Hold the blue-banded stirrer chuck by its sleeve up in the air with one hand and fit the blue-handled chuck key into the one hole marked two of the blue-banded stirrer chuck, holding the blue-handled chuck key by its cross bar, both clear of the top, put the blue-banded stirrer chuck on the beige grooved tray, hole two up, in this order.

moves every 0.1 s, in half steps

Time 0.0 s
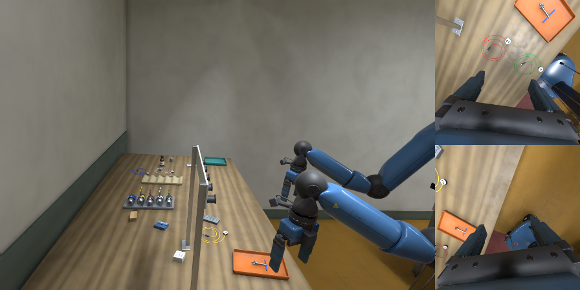C515 R592623498494600501576504565094e667590473 L556617384494600502589504546094e634584366

R500500500500500500474
R499500493497506501500
R496502483495518502500
R491508464490536504500
R484512444484556507500
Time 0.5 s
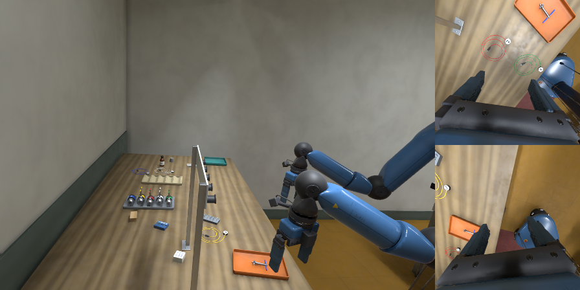C515 R590625492491600496588510547074e668591472 L556617384494600502589504546094e634584366

R480514433481568510500
R478514428478574511500
R478516426477576510500
R478516428477576510500
R477516430477576510500
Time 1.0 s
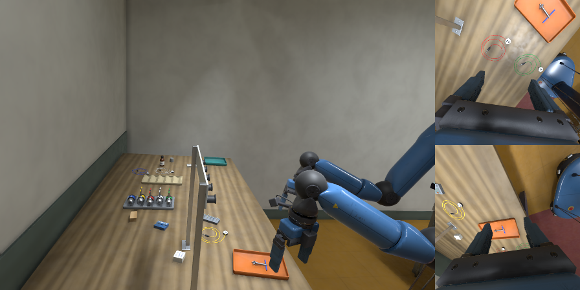C515 R584629472475596488595521476068e673594466 L556617384494600502589504546094e634584366

R477514430477576510500
R477514430477576510500
R479514431477578510500
R478514433477576510500
R478516433477576510500
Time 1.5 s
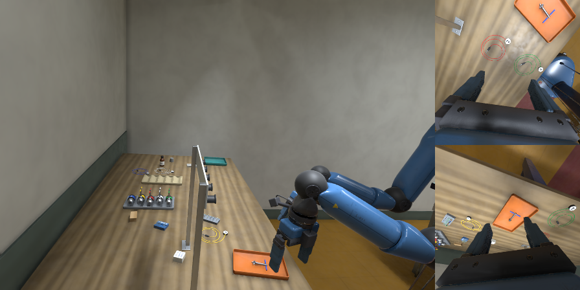C515 R577633453459591492551516415068e680597459 L556617384494600502589504546094e634584366

R479516435477576510500
R478516437478574511500
R477522445482564508500
R475532460484548507500
R470544477490528504500
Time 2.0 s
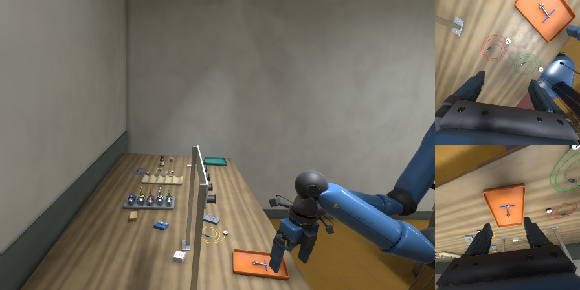C515 R571641439450587503495501400068e679596453 L556617384494600502589504546094e634584366

R466554493495512502500
R469554502
R474544505500500500500
R484530502
R493516501
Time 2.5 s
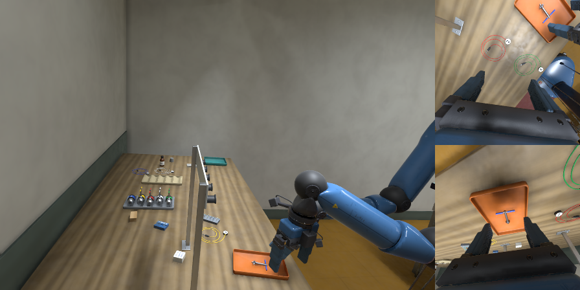C515 R564653439450587504492500400068e671593451 L556617384494600502589504546094e634584366

R497504501
hold
hold
R499500502500500500494
R495510502
R488520504
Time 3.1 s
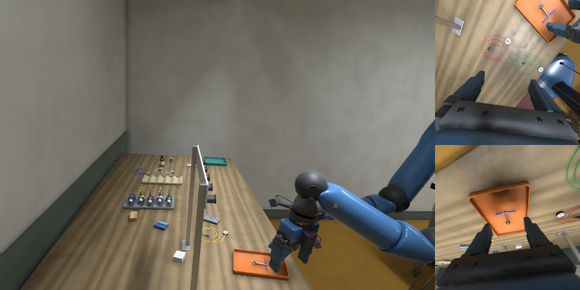C515 R563654439450587504492500400068e670592451 L556617384494600502589504546094e634584366

R482534506
R475542507
R476540505
R481530503
R491518501
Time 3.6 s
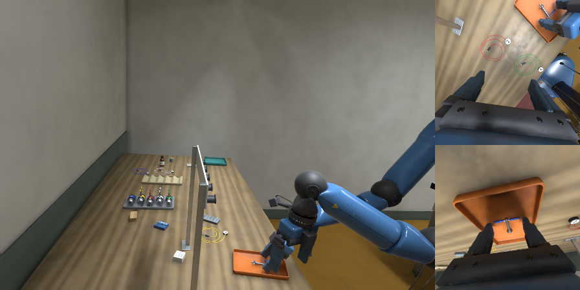C515 R557664441450587504492500400062e661588451 L556617384494600502589504546094e634584366

R496510500
hold
hold
hold
R500500500500500500481
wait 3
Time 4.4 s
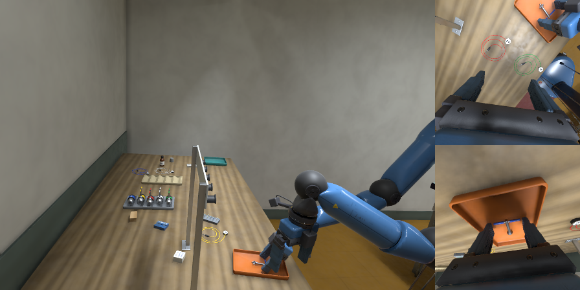C515 R556665441450587504492500400055e660587451 L556617384494600502589504546094e634584366

hold
hold
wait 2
R500484500
R500466500
R503444499493502497500
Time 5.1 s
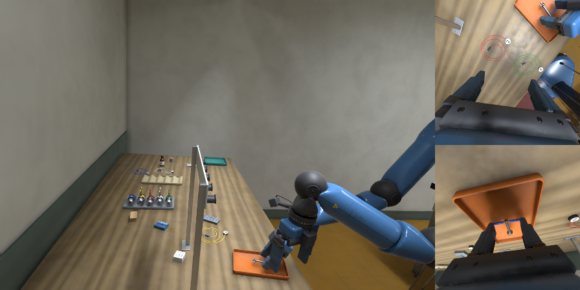C515 R556662441450587504492500400053e661588451 L556617384494600502589504546094e634584366

R503422499484506491500
R504410502472512484500
R504404502459518479500
R504402500450520475500
R504400500446520474500
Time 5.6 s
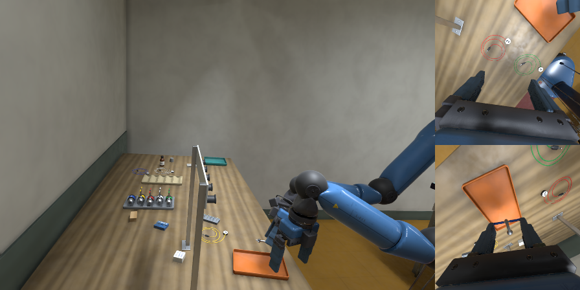C515 R558638441463591482477472407053e659587456 L556617384494600502589504546094e634584366

R504398502447522472500
R502396501447522472500
R503394499446522474500
R503392499446522474500
R502392501444522473500
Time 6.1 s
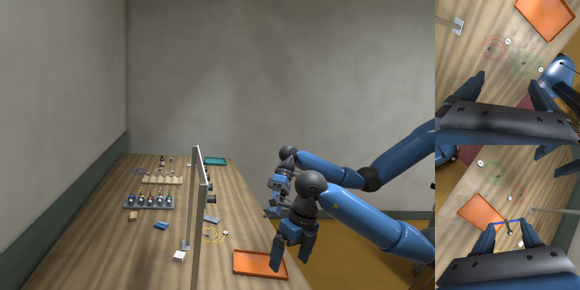C515 R559609440477580444449441437053e650579465 L556617384494600502589504546094e634584366

R501392503444522473500
R500390504446522474500
R500390504446522474500
R500390504444522473500
R498388506444522473500
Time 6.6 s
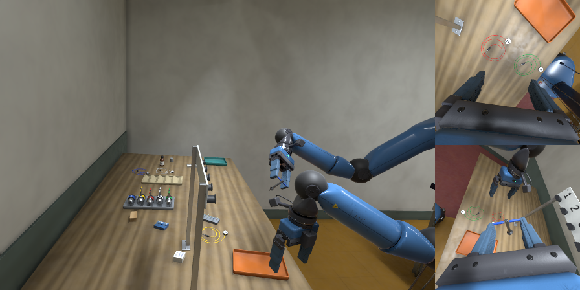C515 R559579441478548415424437484053e646574474 L556617384494600502589504546094e634584366

R498388506446522474500
R495388507446522474500
R496388509444522473500
R496388509444522473500
R495390511446522474500
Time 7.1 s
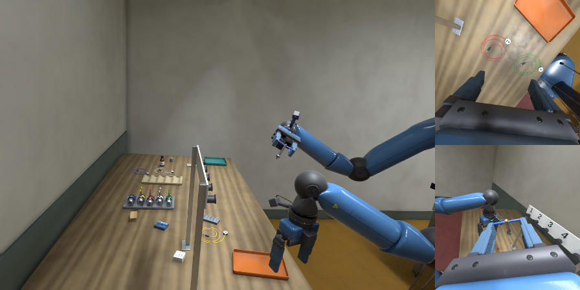C515 R558549443467509406412461528053e648575477 L556617384494600502589504546094e634584366

R495390513446522474500
R494392515446522474500
R492402514451522478500
R496426509464516483500
R497452507474510489500
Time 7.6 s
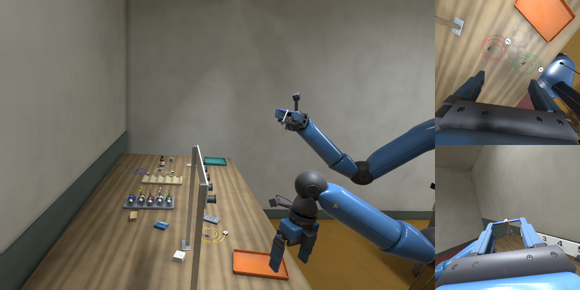C515 R557522447448479417415499553053e651578476 L556617384494600502589504546094e634584366

R498478506485506494500
R499494502
R500498500
hold
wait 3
B502498499
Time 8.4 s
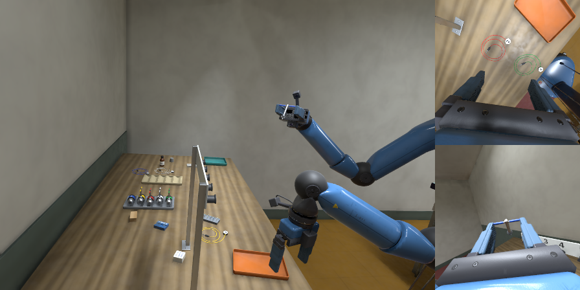C515 R556519447446475420417505555053e652579476 L556617384494600502589504546094e634584366

B504496497
B506494496
B508492494
B510490493
B512488492
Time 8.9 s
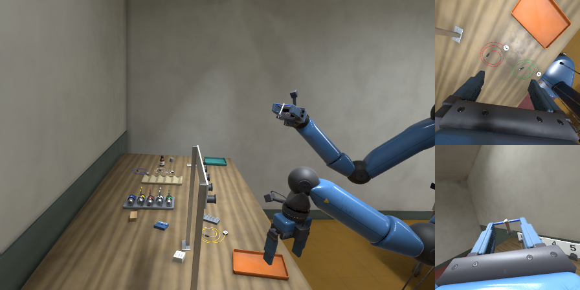C515 R554519454444475421418505557053e650579481 L553617392494600502590504544094e630584372

B514487491
B516485489
B518483488
B519481487
B521479485
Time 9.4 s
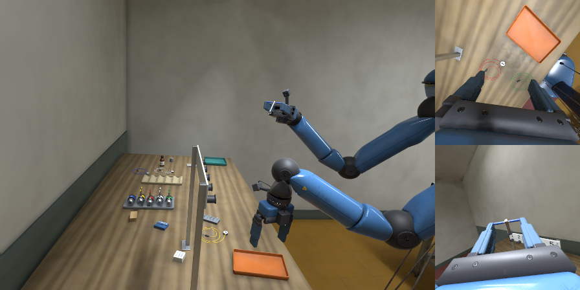C515 R550519472441475423420505560053e647579495 L546617409494600502592504540094e622584386

B522478484
B524476484
B525475483
B527474481
B528473480
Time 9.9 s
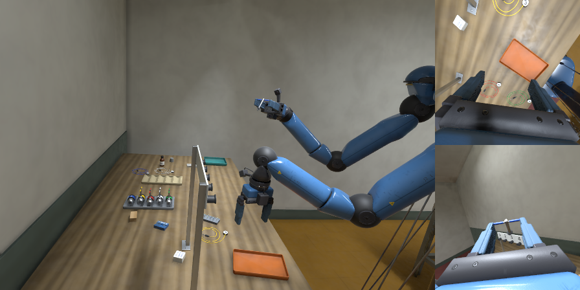C515 R544519499436475427424505565053e643579515 L537617437494600503594504534094e611584408

B529471480
B530470480
L502498501 B530469479
B531468478
B532468477
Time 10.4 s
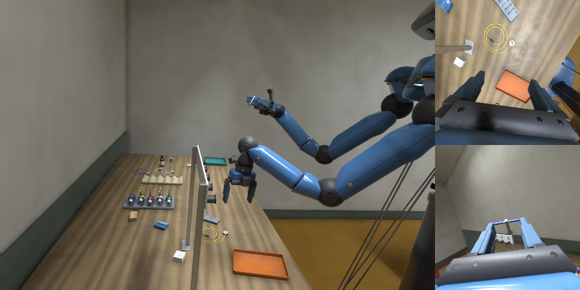C515 R540520533430475433430505571053e640579541 L528617471495600503596504526094e600584437

B533467477
B533467477
B534467477
B534466476
B534465476
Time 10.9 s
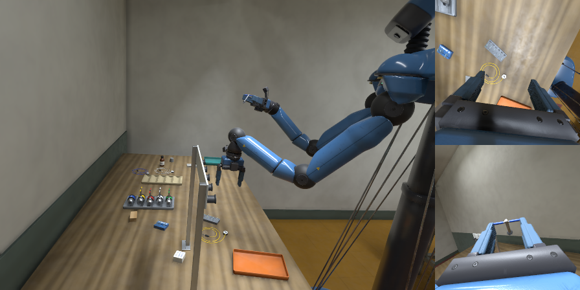C515 R539520571424475439437505577053e639579570 L521617511495600504598504517094e589584470

B534466477
B534467477
B533467477
B532467477
B532467477
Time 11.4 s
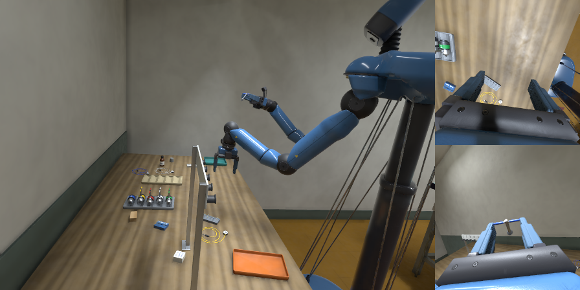C515 R541520609419475446444505583053e641579599 L518617550495600504600504508094e582584504

B532468478
B532469478
B531470479
B529471480
B528472480
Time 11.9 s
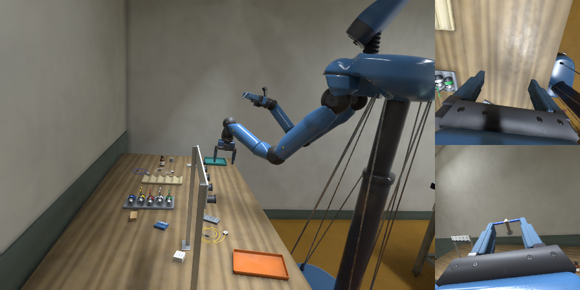C515 R546520644415475453451505587053e644579625 L518617588496600504600504500094e578584535

B527473481
B526474482
B524476483
B523477484
B522479485
